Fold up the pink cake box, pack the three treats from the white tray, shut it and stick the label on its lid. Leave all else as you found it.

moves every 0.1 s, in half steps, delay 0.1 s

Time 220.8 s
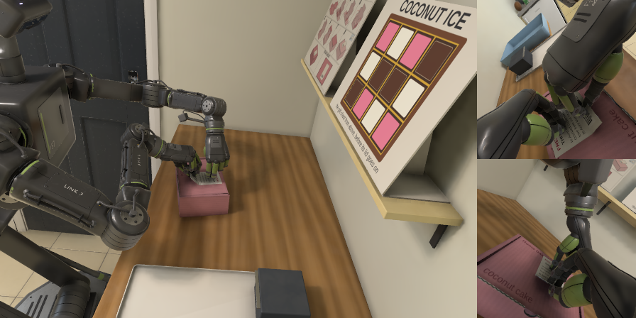C531 R479653470531595509591468525000t514540624i523553625m506554626r490543556l478541551e452634385 L494656474499600507479492597000t515457624i523449624m507451625r490458557l478458552e434615538

hold
hold
Rt500504499i500498500m500497499
Rt500499500i500499500m500499500
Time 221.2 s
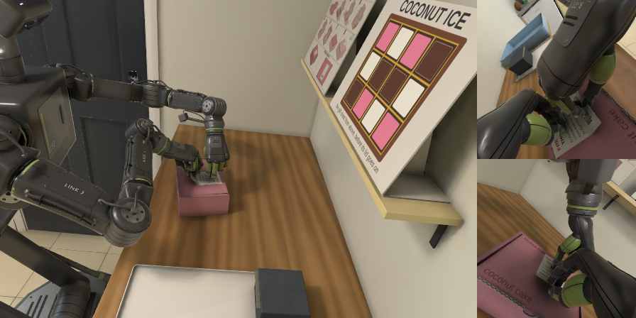C531 R479653470526596508593473525000t514540624i523553625m506554626r490543556l478541551e452633386 L494656474499600508479492597000t515457624i523449624m507451625r490458557l478458552e434615538

Rt500498500i500502500m500502500
Rt500497500i500505500m500505500
Rt500491499i500512500m500511500r500499502l500499501
Rt501481499i500518500m500519500r501496504l501497503
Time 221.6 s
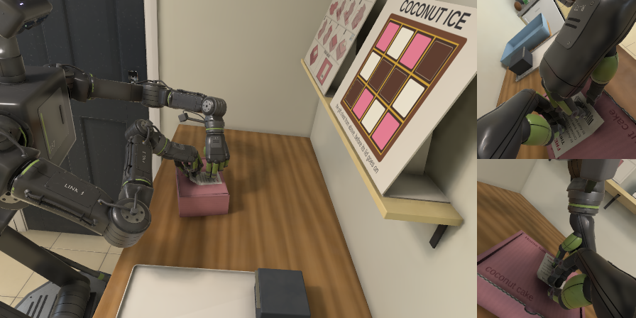C531 R479653470526596508593473525006t514536625i524557625m506558626r490543556l478541551e452634386 L494656474499600508479492597000t515457624i523449624m507451625r490458557l478458552e434615538

Rt501478499i500516500m500514500r500499505l501498505
Rt500479499i500509500r500499503
R494494499500498500500t500482499i500502500r500501504 L498524504
Rt500499501r500500504l500501503
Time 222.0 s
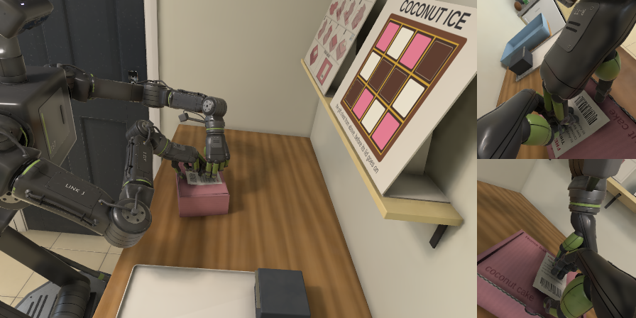C531 R479654470526596508593473525043t515515623i524574625m506573626r490541561l478539556e452634386 L494656475499600508479492597000t516457624i523449624m507451625r490458557l478458552e434615539

Rt500506501l500500504
Rt500508501r500500502l500500502
Rl501500501
Rr500499501
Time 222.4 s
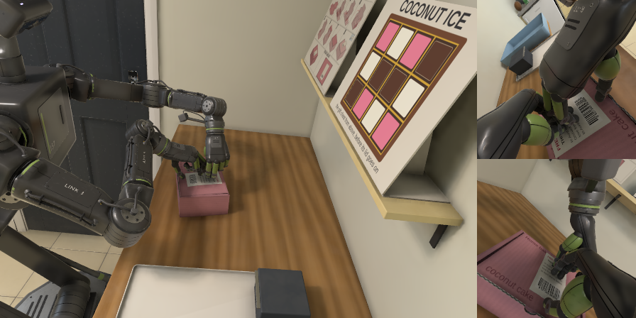C531 R479654470526596507593473526039t515520624i524573625m506574626r490541565l479539559e452634386 L494656474499600508479492597000t515457624i523449624m507451625r490458557l478458552e434615538

hold
Rr500499501
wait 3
R502490500499500508500 L501504504
R506480501496500516500 L505488507e506482499
R506480501496500516500 L511490505502500500500r500499499l500500499e504486497
